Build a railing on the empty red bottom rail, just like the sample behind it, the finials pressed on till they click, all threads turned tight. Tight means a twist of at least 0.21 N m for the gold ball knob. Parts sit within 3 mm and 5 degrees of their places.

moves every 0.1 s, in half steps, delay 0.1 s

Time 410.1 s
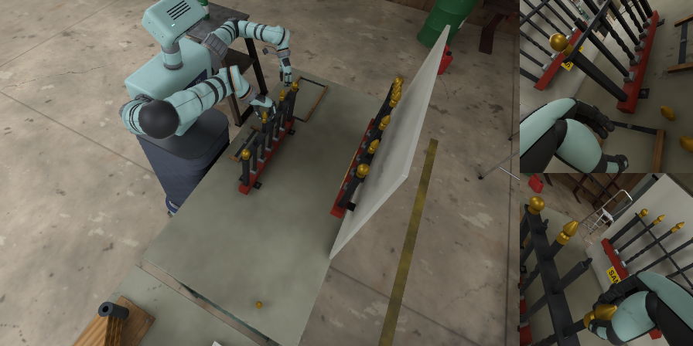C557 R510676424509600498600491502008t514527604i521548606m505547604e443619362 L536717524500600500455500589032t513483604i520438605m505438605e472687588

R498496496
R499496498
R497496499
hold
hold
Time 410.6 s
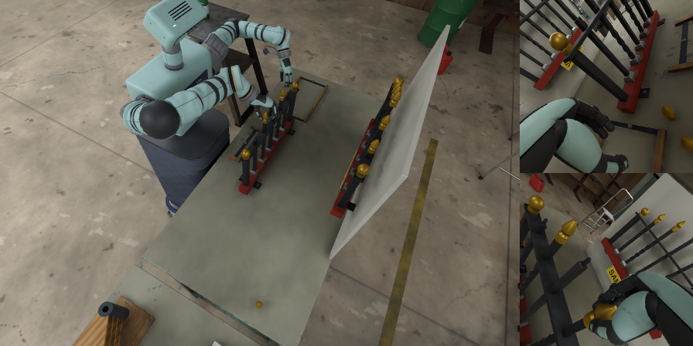C557 R510676424508600498600492502008t513528604i522549606m505548605e443618362 L537717524499600500455500589032t513483604i520438605m505438605e471687588

Rt501514496i497491497m500494497
Rt500505499i499497499m500498499
Rt500499500i500501500m500501500
Ri500501500m500502500
Rt500498500i500502500m500502500
Rt500498500i500502500m500502500
Rt500494500i500507499m500507500
Rt500489500i499511499m500512500
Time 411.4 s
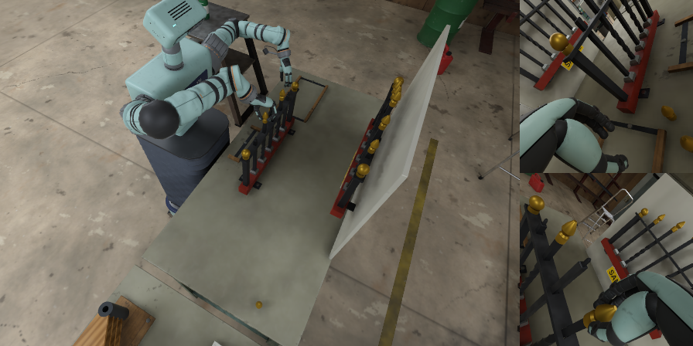C557 R510676424508600498600492502015t513525604i522552606m505551605e443618362 L537717524499600500455500589032t513483604i520438605m505438605e471687588

Rt500492500m500510500
Rt500497500i499505500m500505500
Ri499501500
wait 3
R496484500 L492498493500504500500t500504500i500496500m500496500
R493468499 L484502483500508500500
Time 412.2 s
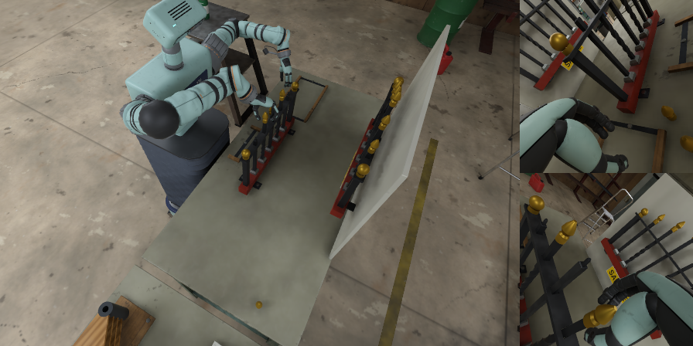C557 R510676424508600498600492502032t513517604i520562605m505561605e443618362 L537717524499600500455500589032t513483604i520438605m505438605e471687588

R489450492 L476506472500516500500
R484442483 L467510461500522500500
R473456462501498502500 L463514452499526498500
R462478443 L462520450499530498500
R455502424501498502500 L464530454500530500500
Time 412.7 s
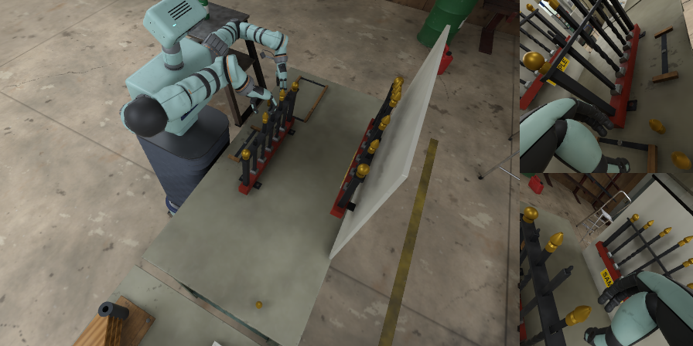C557 R507665420508600498600492503032t513517604i520562605m505561605e435616359 L530720516500600500471500596040t513486604i520434605m505434605e474688587

R450520411501496502500 L467540459500528500500
R448528408500496504500 L471544468500524500500
R449530409 L479544477500518500500e507534487
R448532412499498503500 L487534489498512501500
R446534413500498504500 L493520495
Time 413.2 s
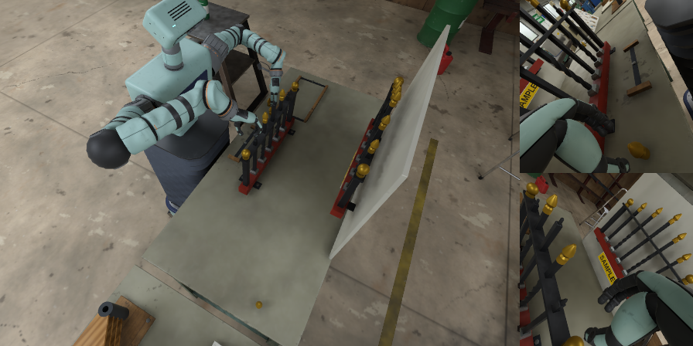C557 R494670397506600499600494505032t513517604i520562605m505561605e414627344 L522731505500600501494499600040t513487604i520434605m505434605e478694584

R447538415500498504500 L496508497
R447542415499496503500
R448544417500496504500
R447546419
R446550425499498503500
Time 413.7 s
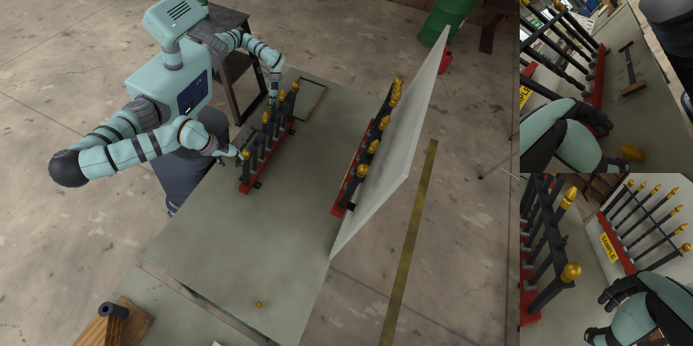C557 R480682373504600500600496509032t513517604i520562605m505561605e388639340 L522735505500600500497500600040t513487604i520434605m505434605e478697584

R445556432499498503500
R445562436499498503500
R443566440499498503500
R442568443e453518523 L498498501
R444566442499498503500e460518519
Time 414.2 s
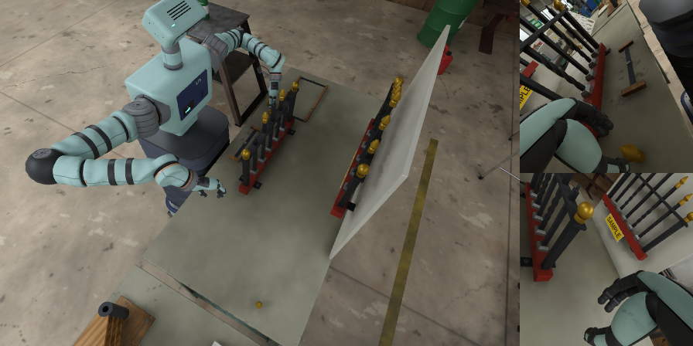C557 R465699354502600501599498511032t513517604i520562605m505561605e369645346 L522735505500600500497500600040t513487604i520434605m505434605e478697584

R448560446
R452554453
R464540467
R478524480
R490508490
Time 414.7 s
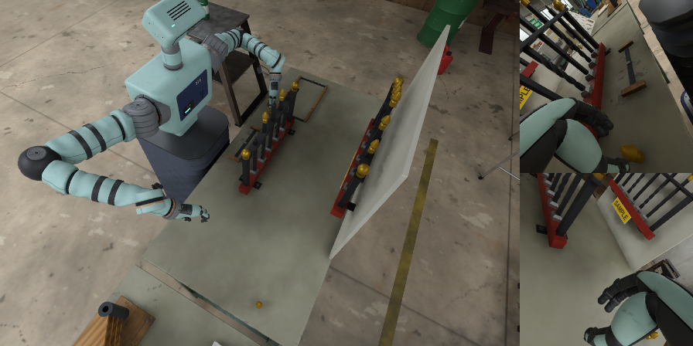C557 R452716340501600501599499512032t513517604i520562605m505561605e361648350 L522735505500600500497500600040t513487604i520434605m505434605e478697584

R496500497
hold
hold
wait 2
R499496503
hold
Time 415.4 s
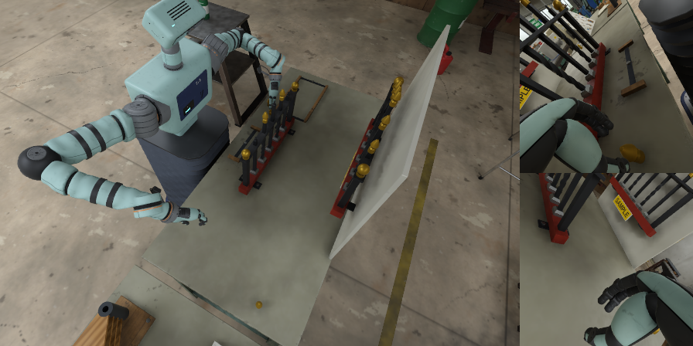C557 R451717339500600500599500512032t513517604i520562605m505561605e361648350 L522735505500600500497500600040t513487604i520434605m505434605e478697584

hold
hold
L499512503499502498500i500501500m500501500
L499530503
L499542503
L498544501502500499500
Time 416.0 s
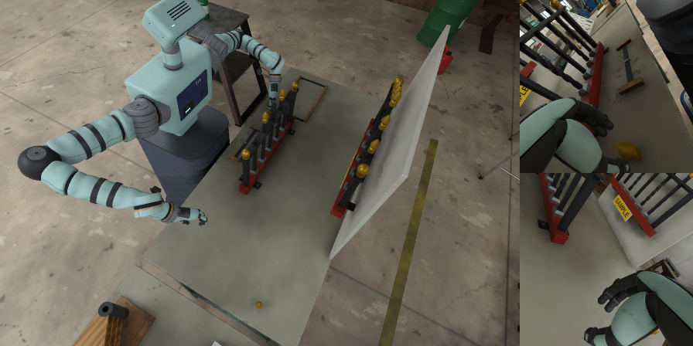C557 R451716339500600500599500512032t513517604i520562605m505561605e361648350 L522738505500600500498500600039t513487604i520435605m505435605e476699583

L500532500
L500516500
L498506501
hold
hold
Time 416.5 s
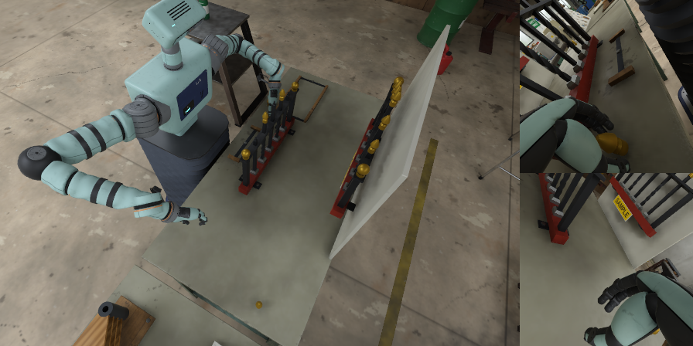C557 R451716339500600500599500512032t513517604i520562605m505561605e361648350 L522746505501600500498500600039t513487604i520435605m505435605e475704582

hold
Lt500495500i500504500m500505500
hold
Li500504500m500505500
Lt500496500i500504500m500505500
Li500504500m500505500
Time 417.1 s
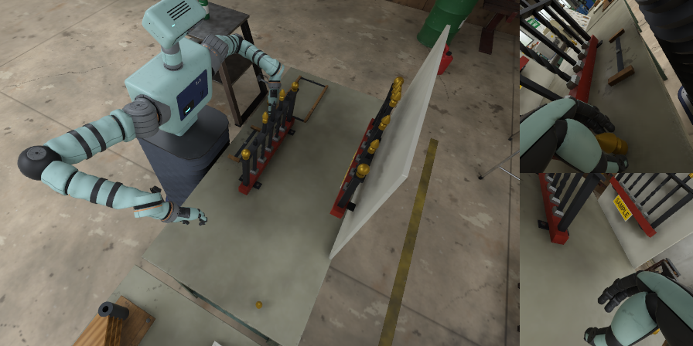C557 R451716339500600500599500512032t513517604i520562605m505561605e361648350 L522746505501600500498500600030t513482604i520439605m505440605e475704582

Lt500496500i500504500m500505500
Lt500496500i500504500m500505500
Lt500496500i500504500m500505500
Lt500496500i500504500m500505500
Lt500496500i500504500m500505500
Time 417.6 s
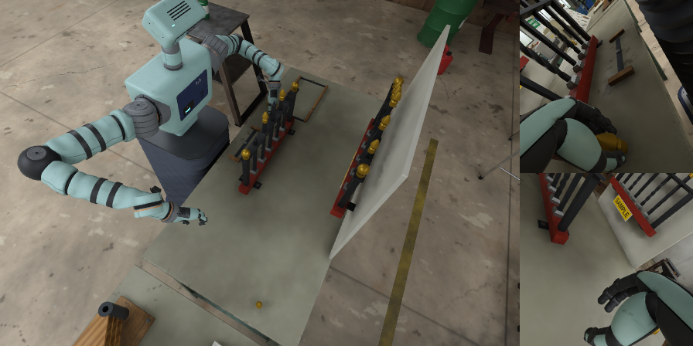C557 R451716339500600500599500512032t513517604i520562605m505561605e361648350 L522746505501600500498500600017t513477604i520446605m505448605e475704582

Lt500496500i500504500m500505500
Lt500501500i500505500m500500499
Li500505500m500499499
Lt500498500i500500499m500502500
Lt501490498i499502499m500505499
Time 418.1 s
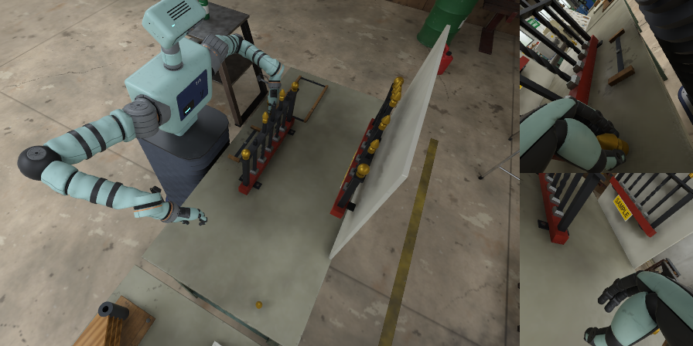C557 R451716339500600500599500512032t513517604i520562605m505561605e361648350 L522746505501600500498500600013t513477605i520451606m505450605e475704582

Lt501486497i499503499m500507498
Lt501489497m500505498
Lt500489497i499505498m499507497
Lt501487496i499507497m499508496
hold
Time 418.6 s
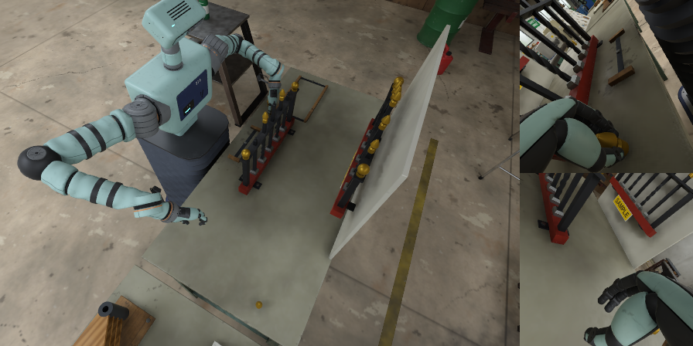C557 R451716339500600500599500512032t513517604i520562605m505561605e361648350 L522746505501600500498500600010t513473604i520451605m505451606e475704582

Li499506498
L501494502t501486495m500509496
L501486502
L497470499t501487496
L493452492498500501500
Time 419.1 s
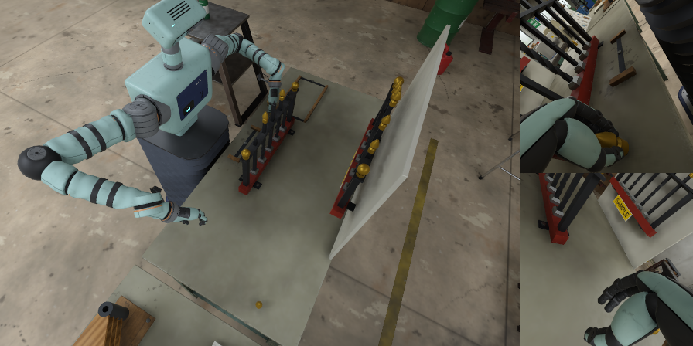C557 R451716339500600500599500512032t513517604i520562605m505561605e361648350 L522744505501600500498500600009t513472604i520451605m506451606e475703582

L491436482497498504500e523470506
L488422470498498505500t501486495i499507497m499510494e535462506
L484414461497496506500t501484494i499508497m499511494
L480412454497496506500t501483494
L479410452495496507500
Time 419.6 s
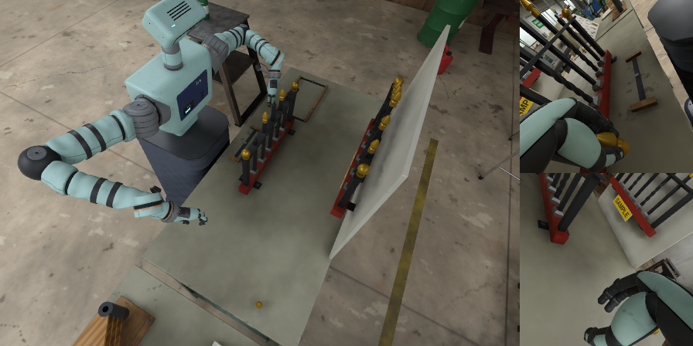C557 R451716339500600500599500512032t513517604i520562605m505561605e361648350 L519725497497600499495501600009t513473604i520451605m505451606e483692583

L481408451496496509500
L480408450496496509500
L478410451495496507500
L481412449495496507500
L485414442496496509500
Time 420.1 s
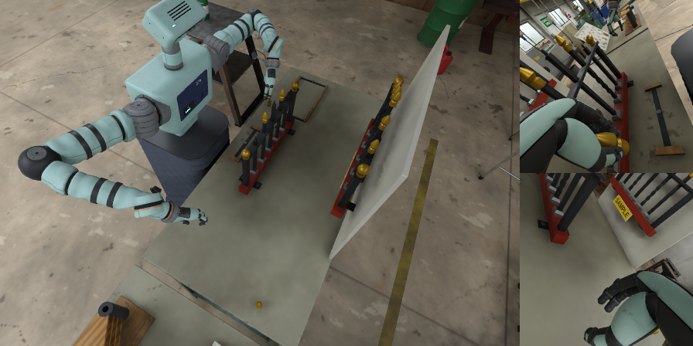C557 R451716339500600500599500512032t513517604i520562605m505561605e361648350 L513700483490599496491503600009t513473604i521451605m505451606e498671579

L489422449498496508500
R498498501 L500440457498494505500
L505452459497492504500e468376440
L502458458499496503500e498438449
L506446449499494503500e506452447
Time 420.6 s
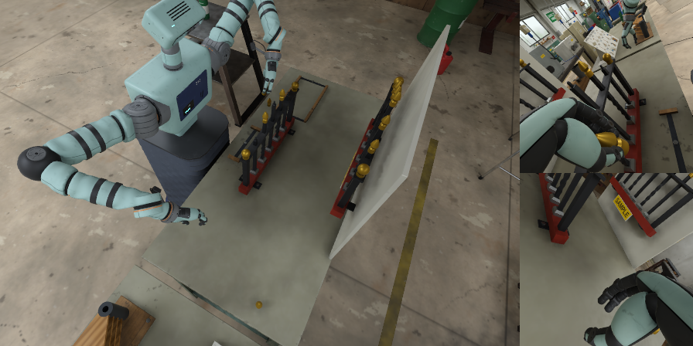C557 R451717339500600500599499512032t513517604i520562605m505561605e361648350 L511683470485599496486502599009t513472604i521451605m505451606e495629565

L509434436502490504500e508450434
L507428428505486502500m499512493e507452428
L505426425505482497500e505458429
L506434431505478493500e499464435
L510448442505476488500e495468439
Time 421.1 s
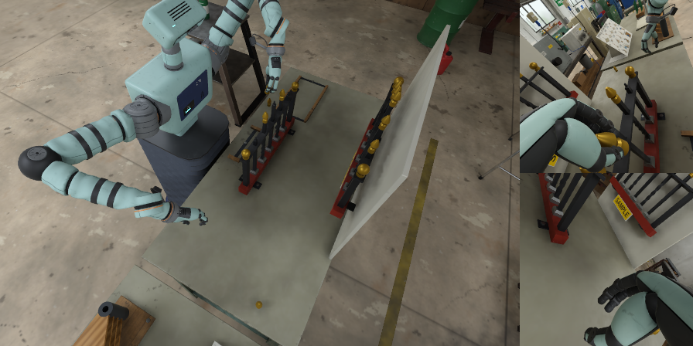C557 R451717339500600500599500512032t513517604i520562605m505561605e361648350 L513666451485599500474497597008t513473604i521451605m505451605e496615547

L515466456503474485500e502482453
L518482465500472484500e523504467
L516496475500474487500e538520477
L514506483498480488500e541528483
L509510491499488489500e531522490
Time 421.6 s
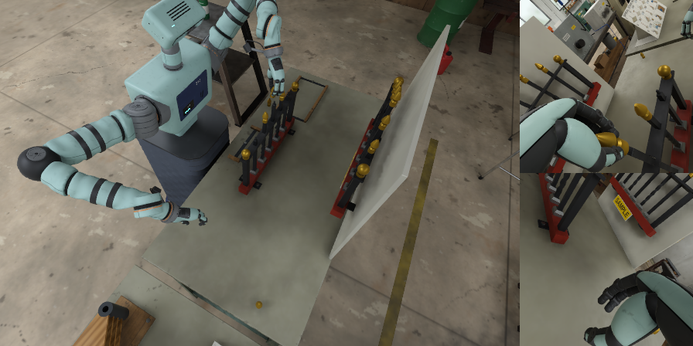C557 R451717339500600500599500512032t513517604i520562605m505561605e361648350 L518661440497600501452498587008t513473604i521451605m505452605e500613534

L504510498500494496500e518514495
L501504502499498498500
hold
hold
hold
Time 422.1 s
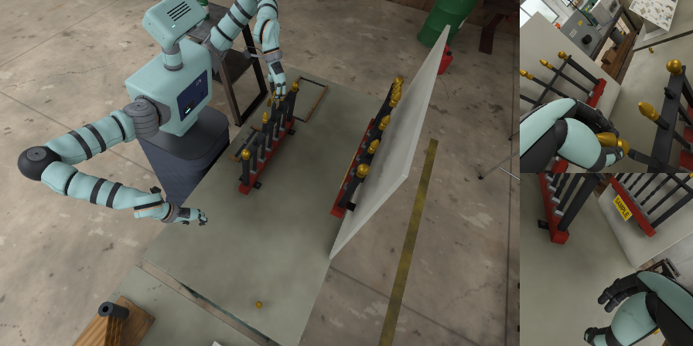C557 R451717339500600500599499512032t513517604i520562605m505561605e361649350 L519663439501600501448500585008t513473604i521451605m505451605e504616533

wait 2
R499496503 L497502506496500493500
L495506507493500488500
L495508507493500488500
L497510506495500491500
L498508505
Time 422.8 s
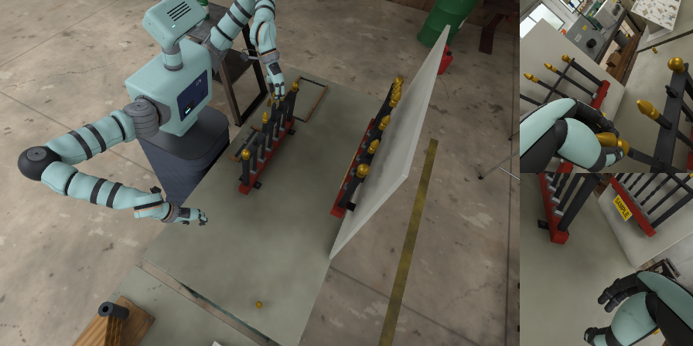C557 R451717339500600500599499512032t513517604i520562605m505561605e361649350 L519665439508600497448507585008t513473604i521451605m505451605e504616535

L500506504
L499502503t500484494
hold
L497498504
hold
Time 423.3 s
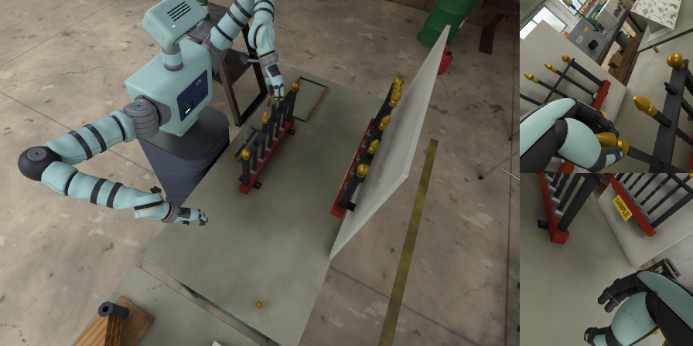C557 R451717339500600500599500512032t513517604i520562605m505561605e361649350 L519667439509600496448508585008t513472604i521451605m505451605e504616535

hold
hold
L499504503
L499510503
L499514503
L499514503
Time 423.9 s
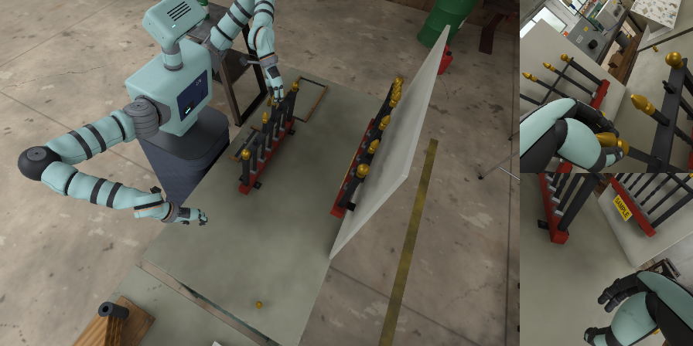C557 R451717339500600500599500512032t513517604i520562605m505561605e361649350 L519668439509599496448508585008t513473604i521452605m505452605e504616535

L499516503
L500516504
Lt502483494m500510496
L504510503
L504502503
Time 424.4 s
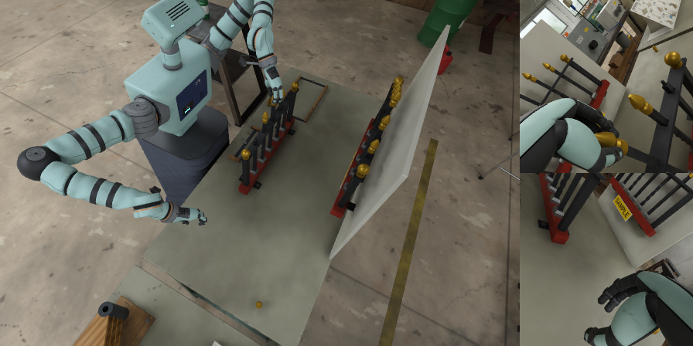C557 R451717339501600500599499512032t513517604i520562605m505561605e361648350 L518669439510599496448509585008t513472604i521452605m504451605e504616535

L502496504
L500496504
hold
hold
hold
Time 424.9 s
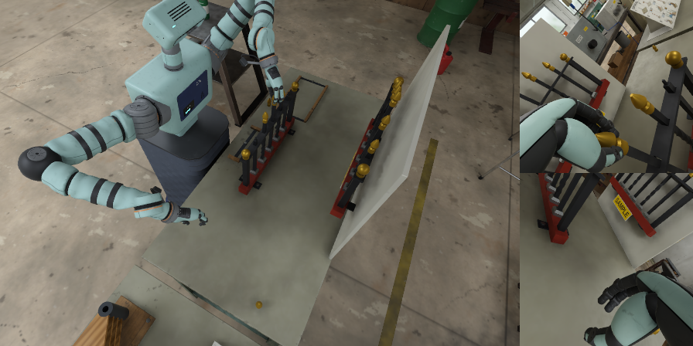C557 R451717339500600500599500512032t513517604i520562605m505561605e361649350 L519669439509600496448508585008t513472604i521451605m505451606e504616535

hold
Lt501491498i499504499m500505498
Lt499500500i500501500m500501500
Lt500501500i500499500m500499500
Lt500501500i500499500m500498500
Lt500502500i500498500m500497500
Lt500503500i500497500m500497500
Lt500510500i500490500m500489500
Li499490500m500490499
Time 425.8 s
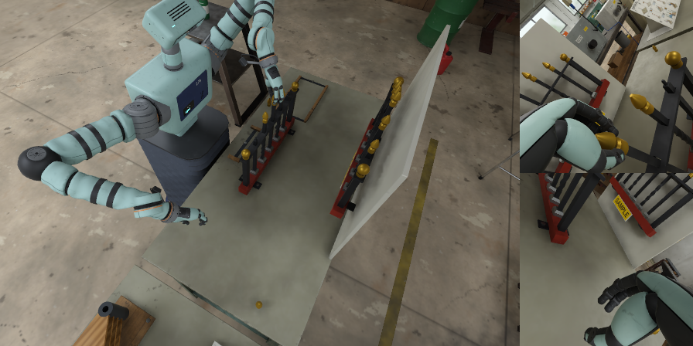C557 R451717339500600500599500512032t513517604i520562605m505561605e361649350 L518669439509600496448508585016t513476604i521448605m504447606e504616535

Lt500505500m501493499
hold
hold
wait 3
R509490495500504500500t500496500i500504500m500504500 L497484504
R523482488500510500500 L497468506
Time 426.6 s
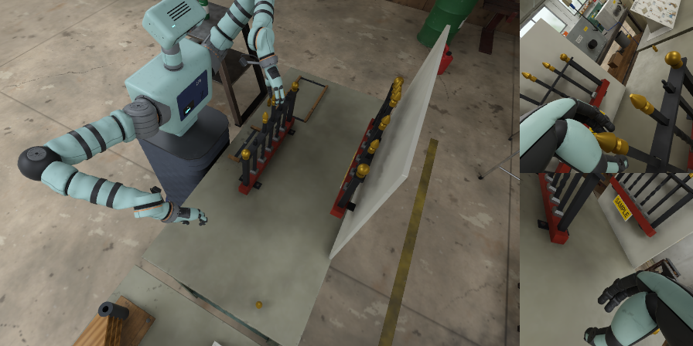C557 R451717339500600500599500512032t513517604i520562605m505561605e361649350 L518669439509600496448508585032t513483604i520438605m505438605e504616535

R540470476500520500500 L496448514498498501500e494500514
R554462466500528500500 L494434523496496500500e491502525
R568454457498534501500 L492438548493494499500
R574454451498536501500 L493450572488490499500
R572468448497538499500 L496470593484488500500
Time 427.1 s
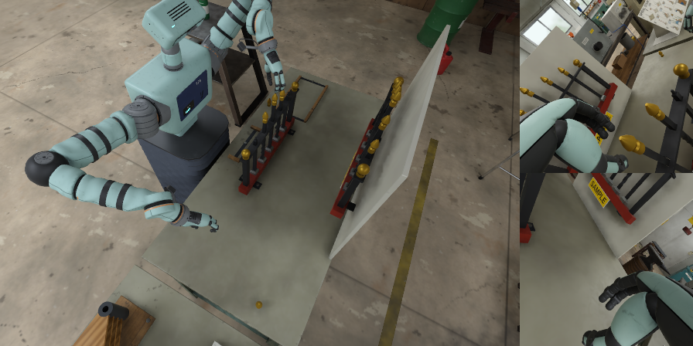C557 R465708329499600501599501487040t513514604i520566605m505565605e375646343 L517654447509599492445512583032t513483604i520438605m505438605e500618547

R568488441497538499500 L499490603484488500500
R564512434497538499500 L505514602489492501500
R560532427497538499500 L511534596495496503500
R558544423497538499500e587510480 L516548589500498504500
R557550421497538499500e592514485 L519558585503502505500
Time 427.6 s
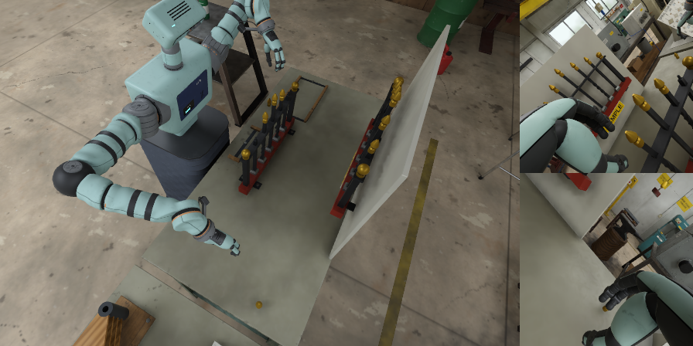C557 R482709313499600501590501456040t513513604i520566605m505565605e391647337 L518655470510598481439521577032t513483604i520438605m505438605e497636568

R557548421497538499500e595520490 L519562585504504503500
R556548422497538499500e599528494 L518564588504504503500e458602552
R554548423495538498500 L518564588503504505500e450600543
R552548424495538498500 L517564586505504504500
R547548431497532499500 L518564584504504503500
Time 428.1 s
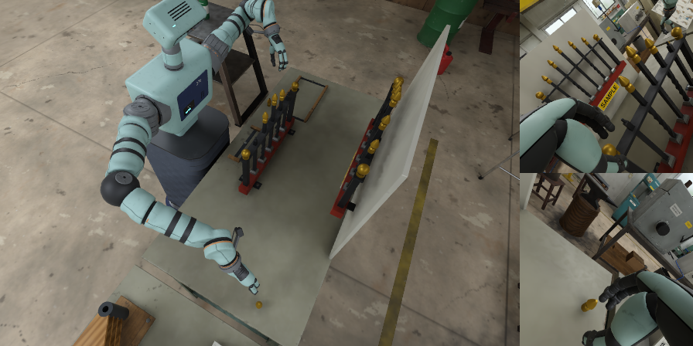C557 R498723291499600502569502428040t513513604i520566605m505565605e418653335 L524673494506598481441519579032t513483604i520438605m505438605e488666584

R539546445497524499500 L520564583505504504500
R522536465496516500500 L520570575507504505500
R509524484496508500500 L521576564511506503500
R501510493497504499500 L523584551514510501500
L524590540516512500500
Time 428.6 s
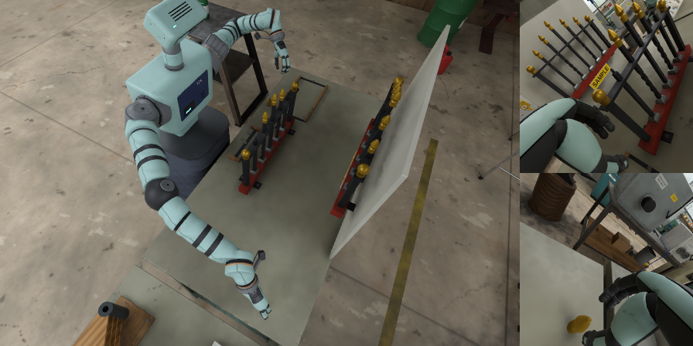C557 R508734279499600501553502415040t513513604i520566605m505565605e437668339 L530692514502599485445513582032t513483604i520438605m505438605e474688587

L523586531516512500500e497534490
L521576523516512500500e505530488
L514556517512508501500e506520490
L508534511507504501500e504512495
L501514506504502500500
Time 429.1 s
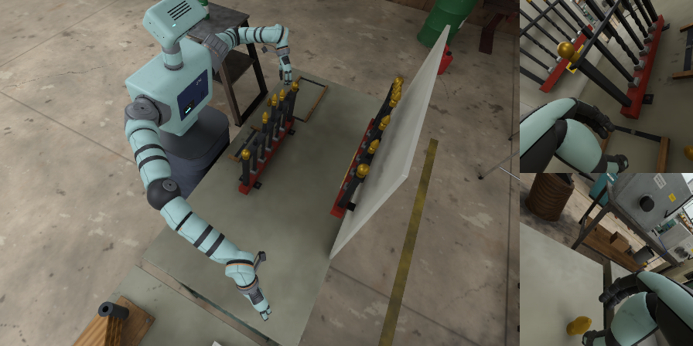C557 R508735279499600501553501415040t513513604i520566605m505565605e438668339 L536714523500600498454502589032t513483604i520438605m505438605e472697585

hold
hold
hold
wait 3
L499496498
hold
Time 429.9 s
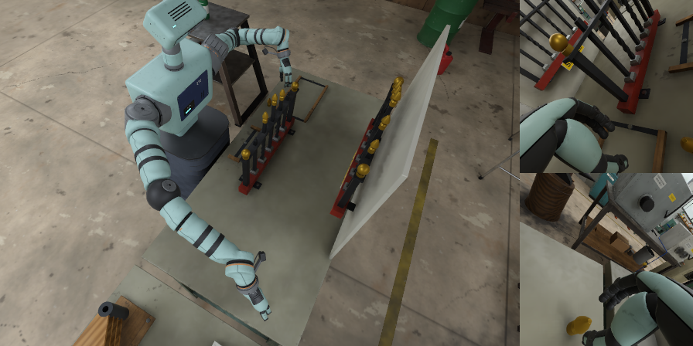C557 R508735279499600501553501415040t513513604i520566605m505565605e437668339 L536717524500600500455500589032t513483604i520438605m505438605e472697585

hold
hold
R497512504499500498500i500499500
R498530505
R497540504
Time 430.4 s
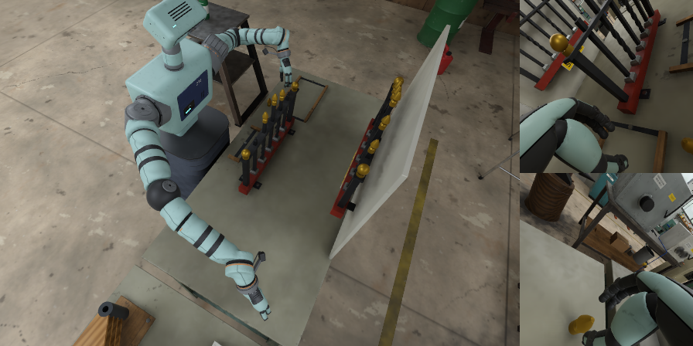C557 R507737279500600500553500415040t513513604i520565605m505565605e437669339 L536716523500600500455500589032t513483604i520438605m505438605e473697585

R496544502 L498498501
R498532501499500498500
R498518501
hold
R497500504
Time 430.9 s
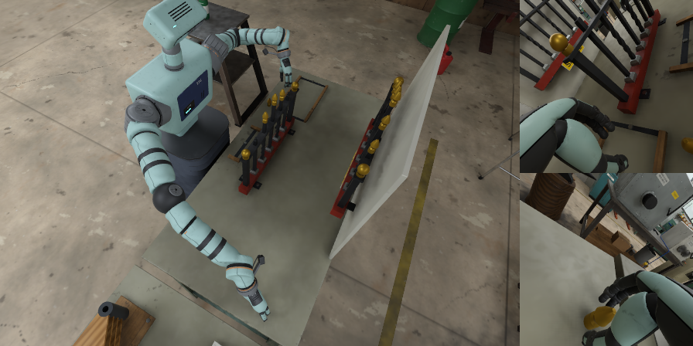C557 R508746279501600500553500415040t513513604i520565605m505565605e439675340 L537716523500600500455500589032t513483604i520438605m505438605e472697585

hold
hold
Rt500503500i500497500m500497500
Rt500505500i500495500m500495500
Ri500495500m500495500
Rt500504500i500495500m500495500
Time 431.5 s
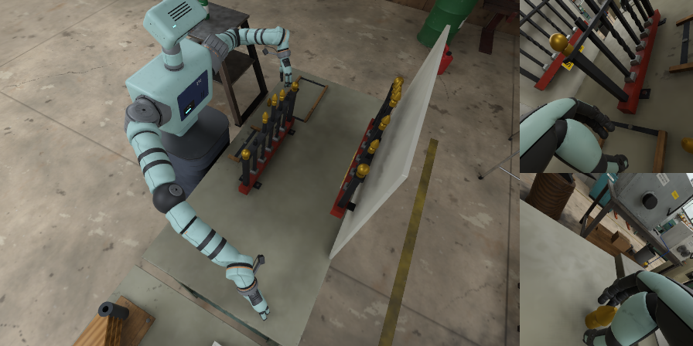C557 R508746279501600500553500415033t513516604i520561605m505562605e439675340 L537717523500600500455500589032t513483604i520438605m505438605e472697585

Rt500504500i500495500m500495500
Rt500504500i500495500m500495500
Rt500504500i500495500m500495500
Rt500504500i500495500m500495500
Rt500504500i500495500m500495500
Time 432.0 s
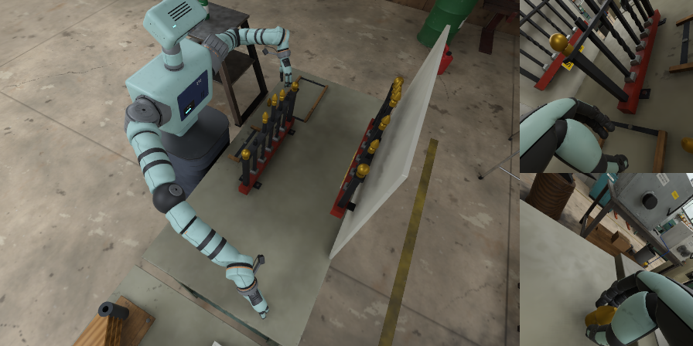C557 R508746279501600500553500415020t513522605i520554605m505554605e439675340 L536716523500600500455500589032t513483604i520438605m505438605e472697585

Rt499504500i500495500m500495500
Rt499505500i500495500m500495500
Rt500501500i500497500m500499500
Rt501507498i499497499m500497498
Rt502515495i498494497m500494496
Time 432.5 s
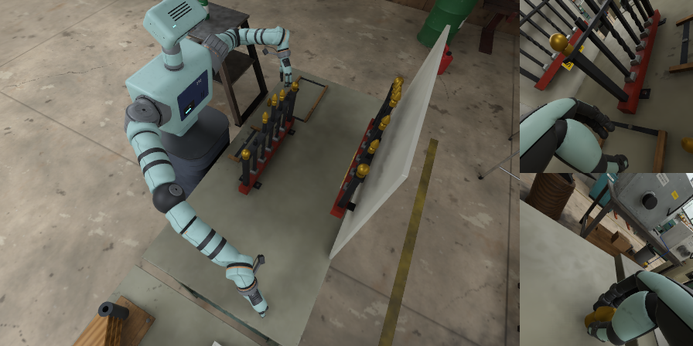C557 R508746279501600500553500415013t513525605i521549606m505550606e439675340 L536717523500600500455500589032t513483604i520438605m505438605e472697585

Rt502519493i498492496m500491495
Rt501512496i499494497m500494497
Ri499495498
hold
hold
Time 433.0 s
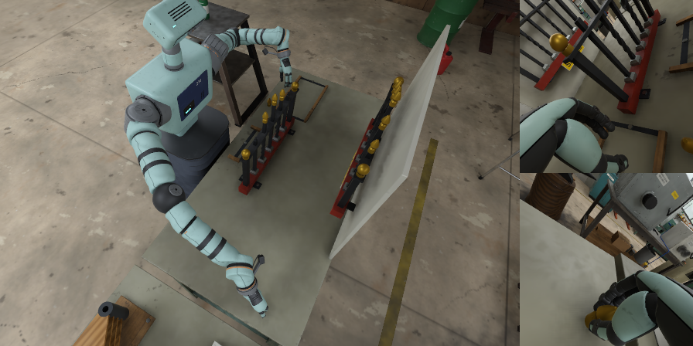C557 R508746279501600500553500415009t513527604i521548605m506550605e439675340 L536716523500600500455500589032t513483604i520438605m505438605e472697585

R498488501
R496478502
R498460508502500504500
R502444520504500507500e497458499
R505432538508500511500t501512496i498494498m499493497e499444503
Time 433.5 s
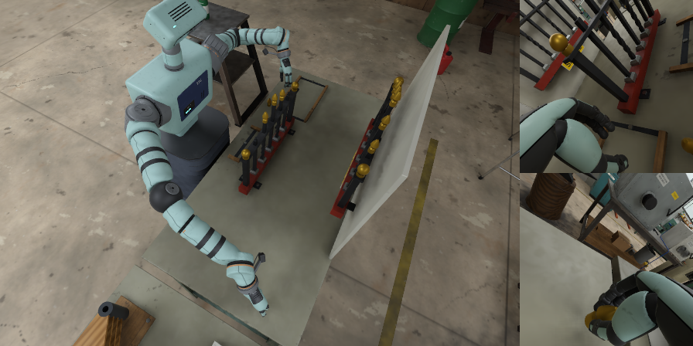C557 R508739281498600501553502415010t513527604i520549605m506550605e438669339 L536716523500600500455500589032t513483604i520438605m505438605e472697585

R504422554513500516500t501514495i498493497m499492496
R507420564517500518500t501516494i498492497m499491496
R508420570519500522500
R510420574520498524500
R510418574520498524500
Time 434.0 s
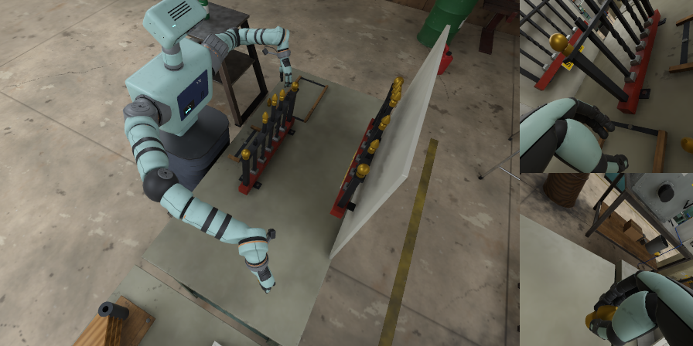C557 R509721297483598514551521416009t513528604i520549605m504550605e438657340 L536717523500600500455500589032t513483604i520438605m505438605e472697585

R509420575519498522500
R507424576516498521500
R503432582513492516500e514458522
R500440589510484506500e492452511
R492450595505478497500
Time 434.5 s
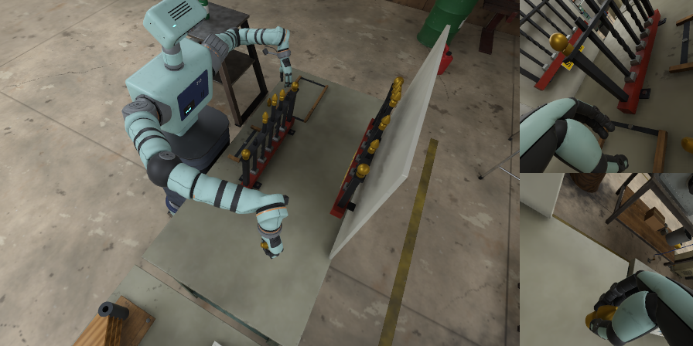C557 R511701318466591524550539423008t513528604i520549605m504549605e443646345 L537717523500600500455500589032t513483604i520438605m505438605e472697585

R486460601501472490500
R485466603501468486500
R486468605501468486500
R486468605500468484500
R488468604500468484500
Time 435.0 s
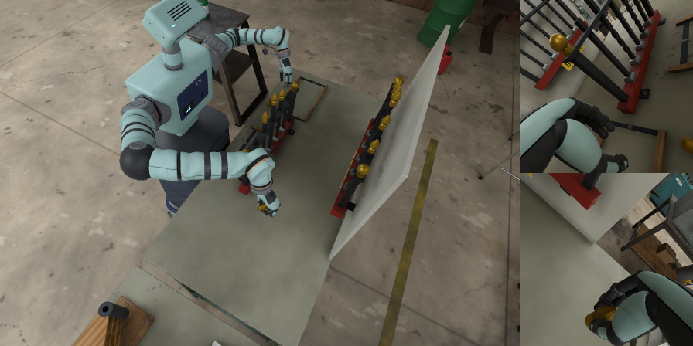C557 R508691349472595514576530442008t513528604i520549605m504550605e429634344 L536717523500600500455500589032t513483604i520438605m505438605e472697585

R486468605499466485500
R485468606499466485500
R485468606500468484500
R486468605500468484500e497478511
R486468605500466484500t500514495
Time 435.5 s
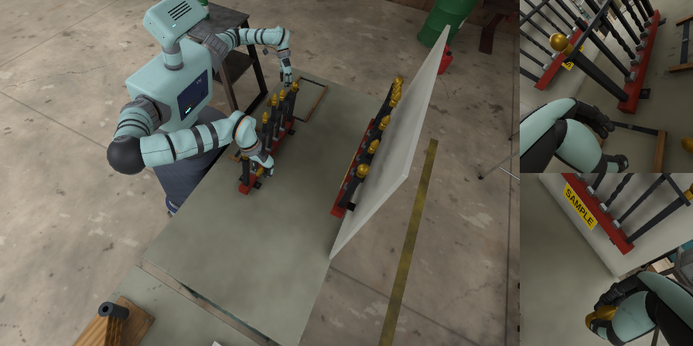C557 R506684374483598505592518465008t513528604i520549605m504550605e425630345 L537717524500600500455500589032t513483604i520438605m505438605e473697585

R486468605500466484500
R485470603500468484500
R485472599500468487500
R486482583501472488500
R489494563501480490500
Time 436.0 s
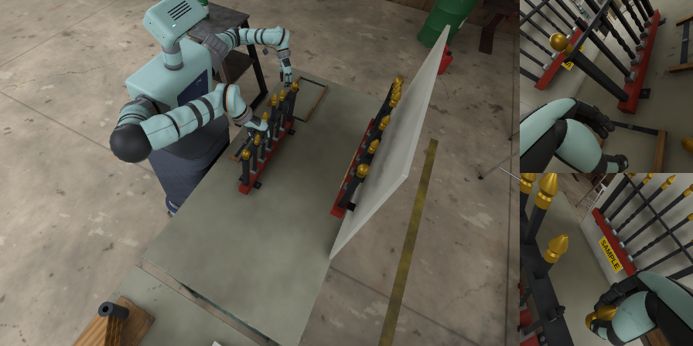C557 R503677402496600500600504495009t513528604i520549605m504550605e428624349 L537717524500600500455500589032t513483604i520438605m505438605e473697585

R493504538501488493500
R495508516501494497500
hold
hold
Rm500490495
hold
